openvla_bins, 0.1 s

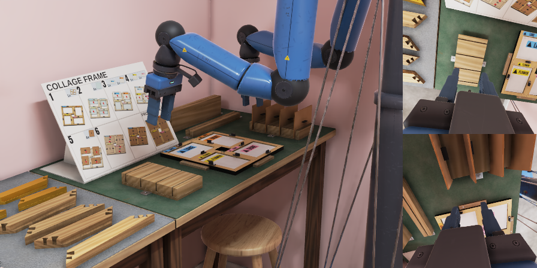R 174 -108 1980, 9 97 23, 79 7 -61, 44. L -112 -44 1543, -16 90 41, 60 -24 76, 44. Base. Camera 614, -1 -95 -30

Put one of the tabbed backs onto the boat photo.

132 122 142 131 126 131 120 128 128 128 128 128 128 119 128 128 128
